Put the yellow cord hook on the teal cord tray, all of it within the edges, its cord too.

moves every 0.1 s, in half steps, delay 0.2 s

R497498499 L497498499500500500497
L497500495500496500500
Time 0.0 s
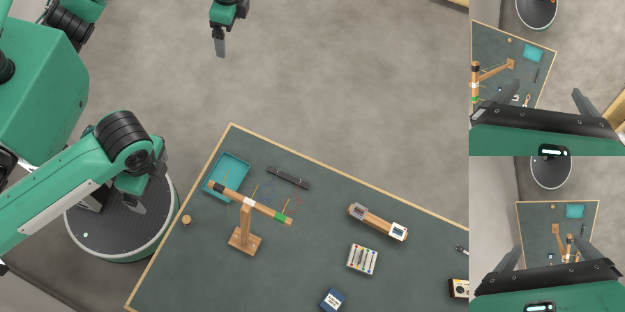C568 R454695316500600500531500595110e376655266 L494693407500600501531500595110e446661485

L496506486499492503490
L494514470497484507500
L493522450496472508490
L492526438497466509500
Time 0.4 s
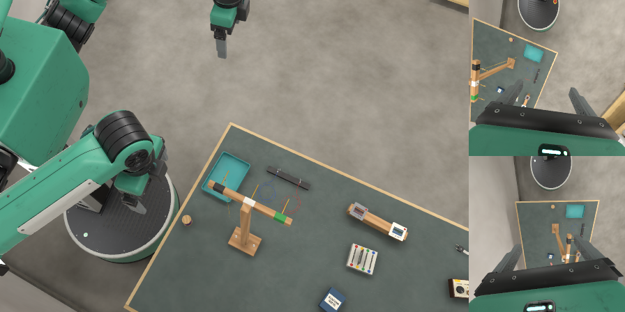C568 R454695316500600500531500595110e376655266 L493694405498600500527500596097e446661483

L492528438495466511490e517496453
L492528438495466511500e514498457
L491526439495466511490e517502457
L491530439495466511500e517506457
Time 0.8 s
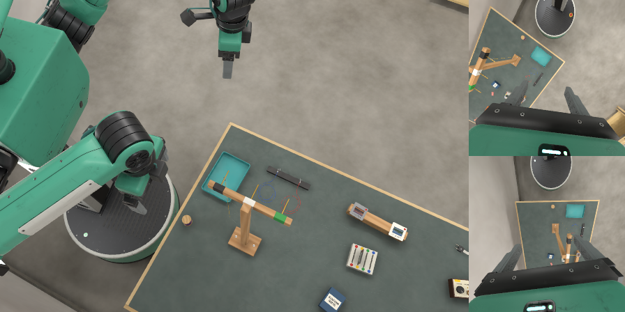C568 R454695315500600500531500595110e376655266 L493701391491600496501505600077e449660475

L493530440493466512489e517508457
L493530440493466512500
L493530440495464511490
L494530441495464511500
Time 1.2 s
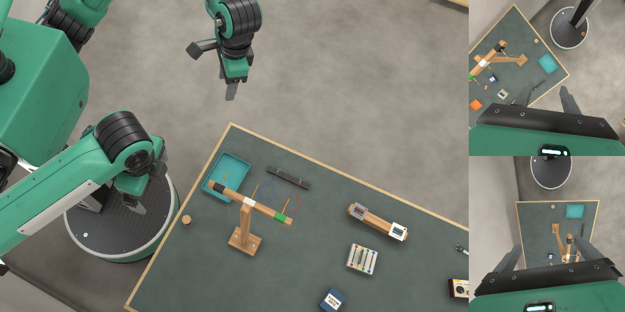C568 R454695315500600500531500595110e376655266 L492707379485598490478507597056e452661466

L493530440494466509490
L493532440494466509500e511508459
L494532441495466511494e511508459
L494532441495466511500e512510461
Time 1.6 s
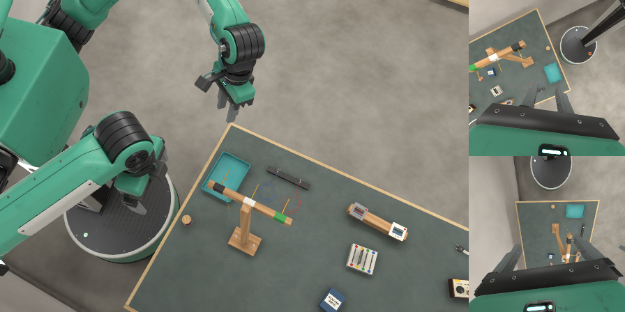C568 R454695315500600500531500595110e376655266 L491715364481596481449507586036e456663458

L496534443495466511500e513514462
R497500502 L496534443495464511500e511514462
L496534443495464511500e509514463
L494534448494468509500e510514464
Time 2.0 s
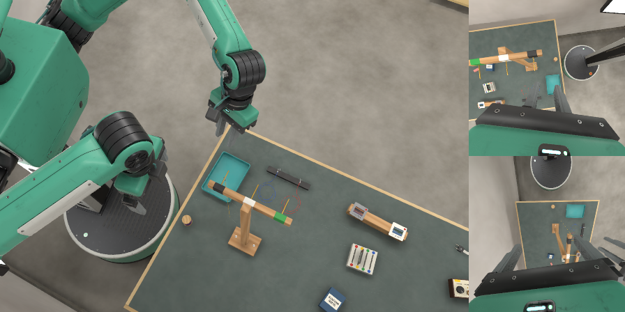C568 R454695315500600500531500595110e376655266 L490722352479594473430505571030e458664450

L494530456494472509500
L495522467494478506500
L497514481498486504500
L497506492
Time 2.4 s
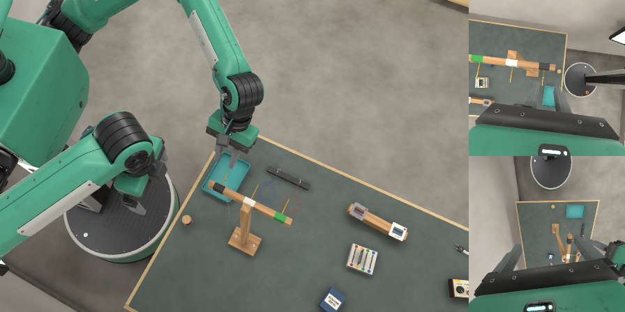C568 R454695315500600500531500595110e376655266 L490730339480591464413500549030e459666443

L499502498500498500500
hold
hold
hold
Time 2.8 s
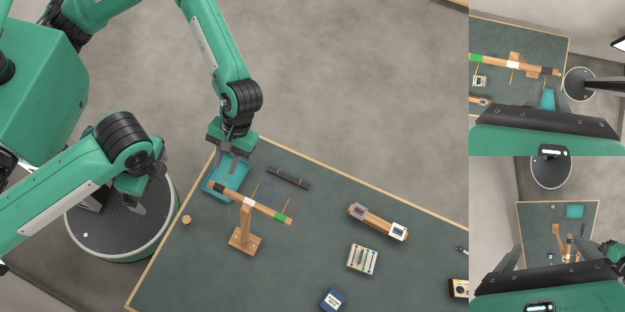C568 R454695315500600500531500595110e376655266 L490732337481591463411500545030e459667441

hold
L498496504
L496496505
L494496506
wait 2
L498498501
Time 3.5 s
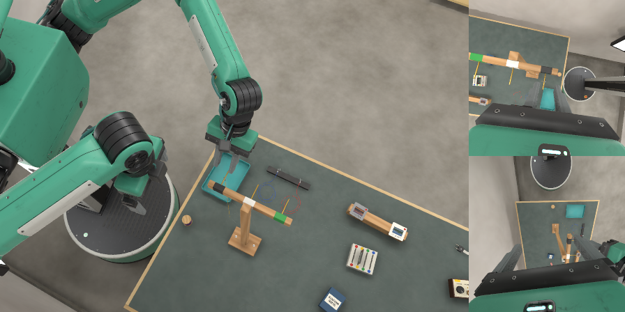C568 R454695315500600500531500595110e376655266 L489732337481591463411500545030e459666442

L497500499
L496506498
L497514495
L497522492
L497530488
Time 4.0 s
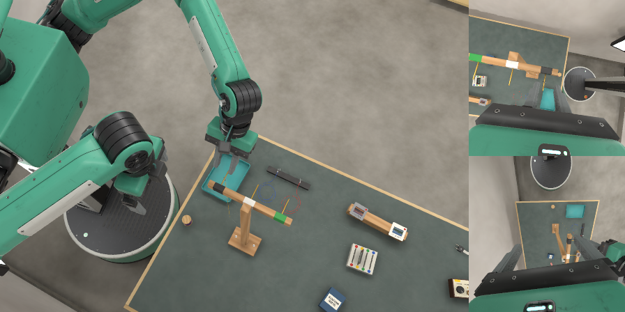C568 R454695315500600500531500595110e376655266 L489733337481591463411500545030e459667441

L495534489498502501500
L496534491e509518484
L497530495
L496526498499500498500
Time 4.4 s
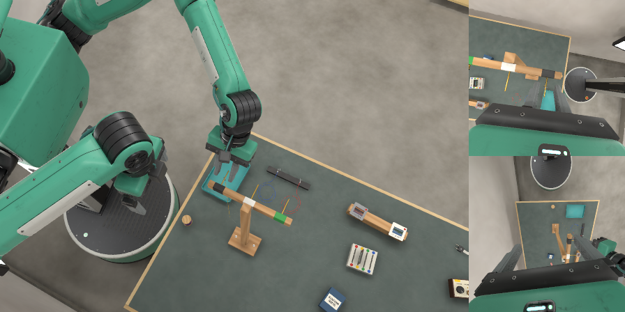C568 R454695315500600500531500595110e376655266 L489739334480591463411500546030e461670439

L497518502
L498508504
L498502501
L498500501
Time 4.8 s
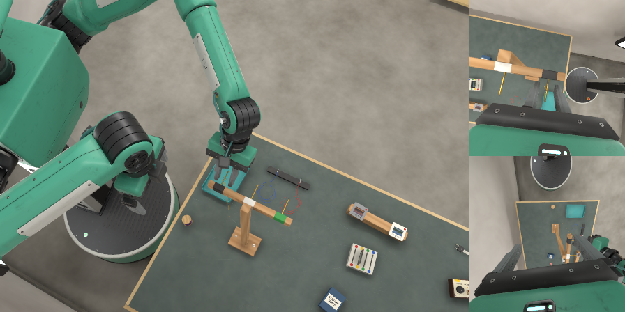C568 R454695315500600500531500595110e376655266 L489745333480590462411500546030e462672438

hold
L497498502500500500496
hold
hold
L499498503500500500496
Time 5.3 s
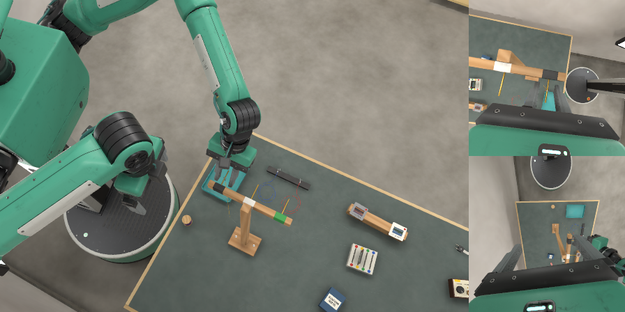C568 R454695315500600500531500595110e376655266 L489746333480590462411500546030e462672437

hold
L497498502500500500496
hold
L497498502500500500496
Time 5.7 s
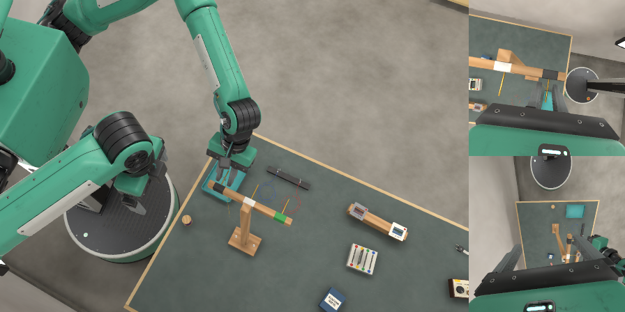C568 R454695315500600500531500595110e376655266 L489746333480590462411500546022e463672437

hold
L499498503500500500496
hold
L498498501499500498497
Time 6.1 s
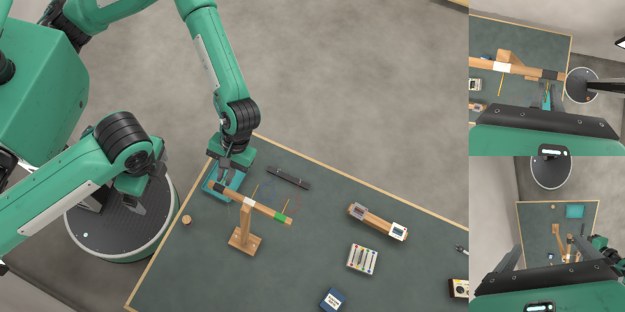C568 R454695315500600500531500595110e376655266 L489746333480591462411500546014e463672437

hold
L497498502500500500500
hold
hold
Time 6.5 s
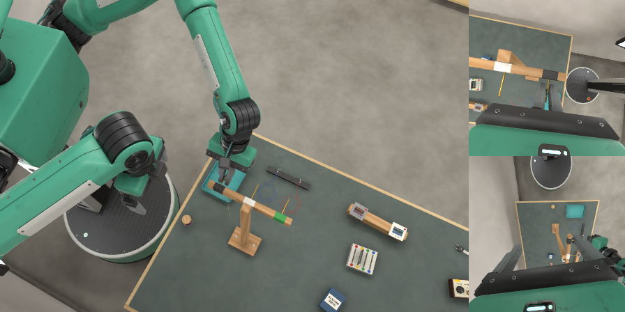C568 R454695315500600500531500595110e376655266 L489746333481590462411501546008e462672437

hold
L498498504
L500496507
L503494512
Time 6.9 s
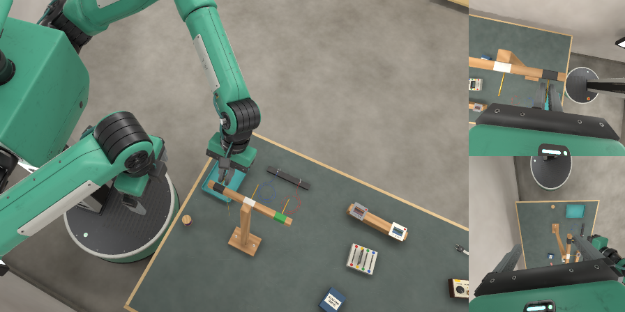C568 R454695315500600500531500595110e376655266 L489746333480591462411500546008e463672437

L505494518
L509494525
L512494528
L513494530
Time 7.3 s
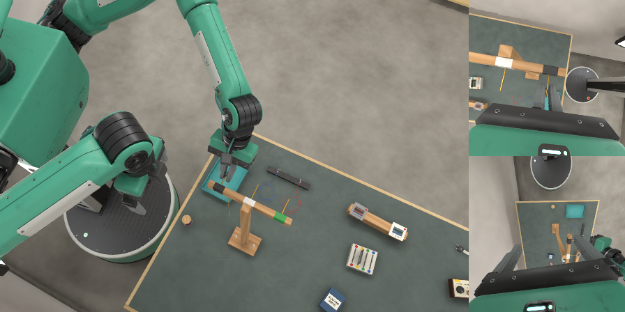C568 R454695315500600500531500595110e376655266 L490745336480590462411500546008e463672439

L511492531503502498500
L508490533508500497500
L503488544513500494500
L498488554516500492500e494488523
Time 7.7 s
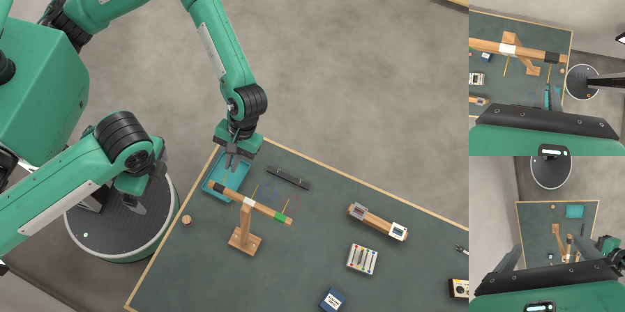C568 R454695315500600500531500595110e376655266 L493743342481591464412500547008e463672444

L491490559516500492500
L483494562516500492500
L477498559516500492500e489488531
L473502557516500492500e492494532
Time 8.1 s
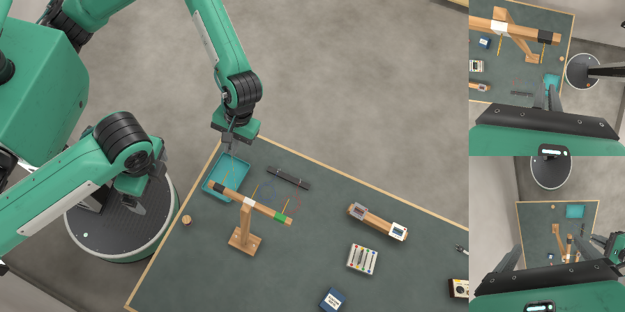C568 R454695315500600500531500595110e376655266 L493742354486596474411500547008e461668450

L474506551514500493500e491490523
L475508546514500493500e493494519
L478506536513502494500e502506518
L483506528509502496500
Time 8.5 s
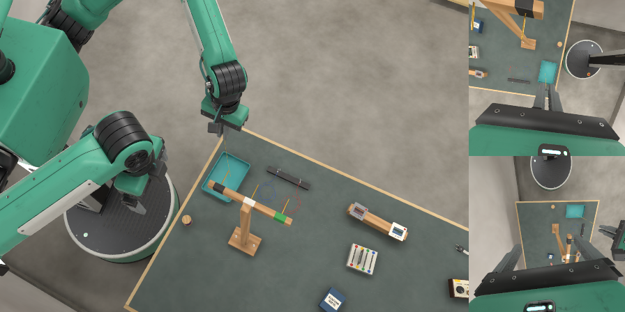C568 R454695315500600500531500595110e376655266 L488742364492598484411500546008e457664457

L489506519506500498500
L492504513
L494500506502500499500
L497498502
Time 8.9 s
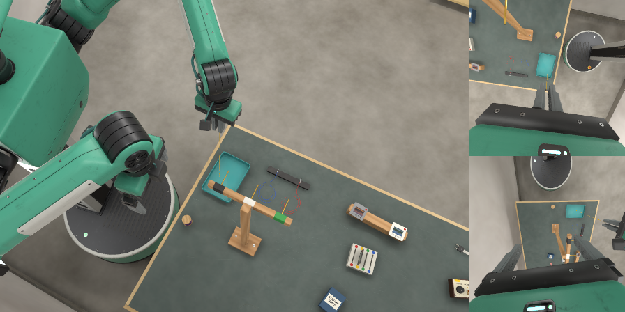C568 R454695315500600500531500595110e376655266 L485744371495600492412500547008e457664461

hold
hold
hold
hold
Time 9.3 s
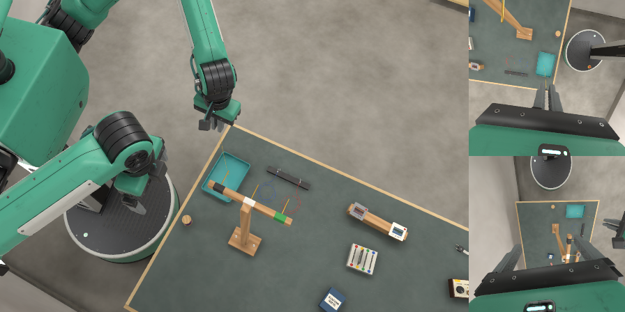C568 R454695315500600500531500595110e376655266 L484744371496600492412500547008e456664461

hold
L497498499
hold
hold
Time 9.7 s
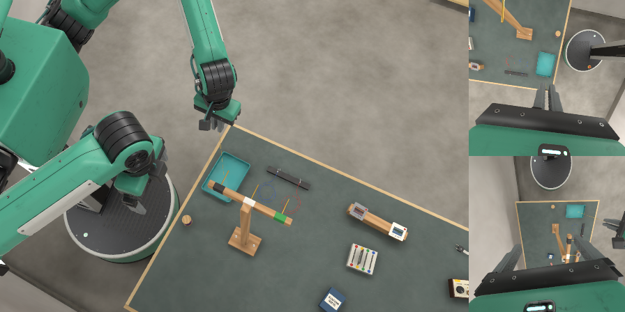C568 R454695315500600500531500595110e376655266 L484744371496600492412500547008e456664461

hold
hold
hold
L497500502
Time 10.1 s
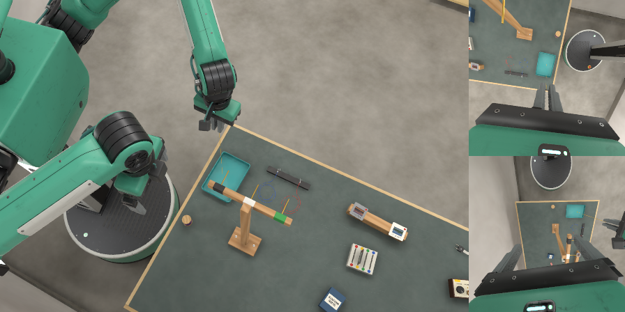C568 R454695315500600500531500595110e376655266 L484744371496600492412500547008e456664461

L497508502
L498518501
L498534501
L498550501
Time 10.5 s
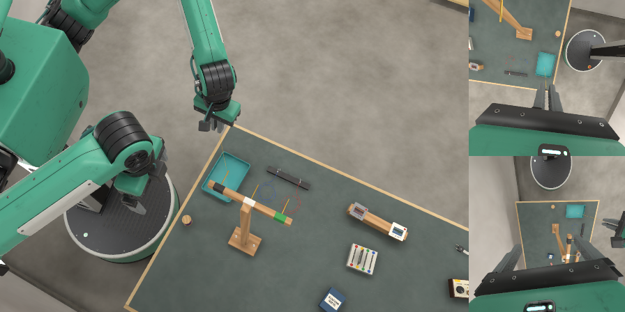C568 R454695315500600500531500595110e376655266 L484746371496600492412500547008e456664461

L498564504e529542497
L499572506e533552499
L501574504
L501574504e530550494
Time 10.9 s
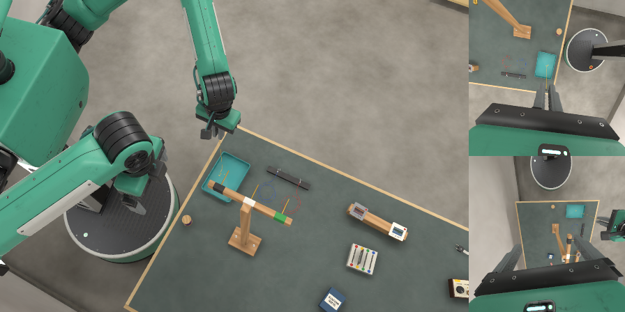C568 R454695315500600500531500595110e376655266 L484758371496600492412500547008e460669460

L499574506e532560498
L499574506
L499574506
L499574506e523552492
